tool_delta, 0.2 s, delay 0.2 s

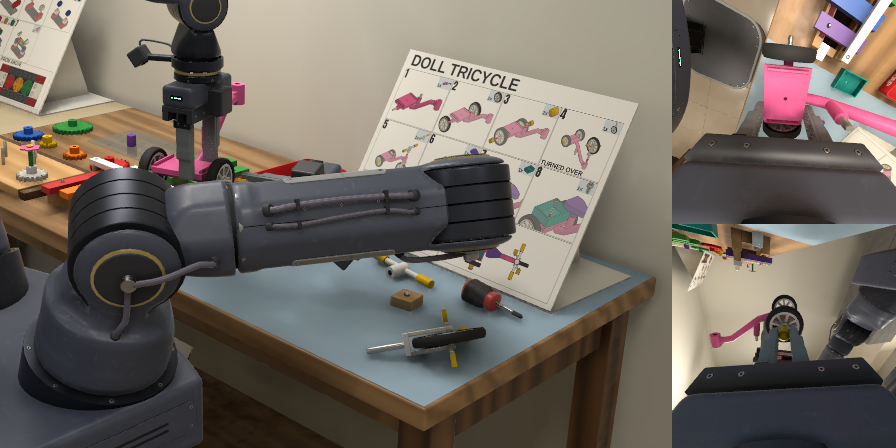R -108 483 1400, -92 0 39, -38 22 -90, 16. L -177 465 1428, -1 100 0, 39 0 92, 55. Base. Camera 618, 1 36 93, 100 -3 0

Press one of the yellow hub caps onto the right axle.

R500500503500500500491 L501500500500500500488
